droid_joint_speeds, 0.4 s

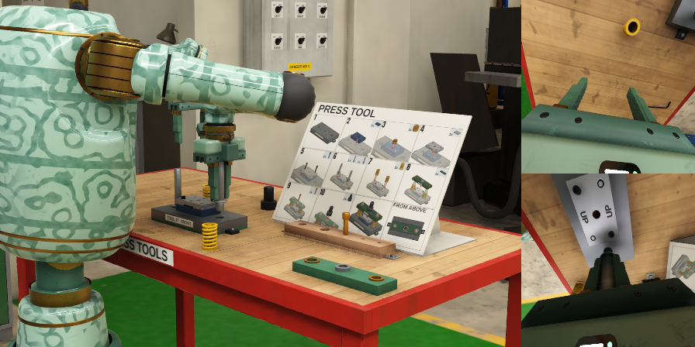R joints 86 23 -95 119 111 -105 25, 344 -50 82, -1 0 -100, 97 26 -1, 19. L joints 84 62 -75 114 126 -118 15, 431 303 159, -1 0 -100, -97 -26 0, 72. Torso joints 350. Base. Camera -397 -1616 439, 47 87 -18, 88 -47 0

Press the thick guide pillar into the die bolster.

[-0.03, 0.00, -0.01, -0.01, -0.04, 0.01, -0.01, 1.00, 0.00, 0.00, 0.00, 0.00, 0.00, 0.00, 0.00, 0.35, 0.000, 0.000, 0.000, 0.000]
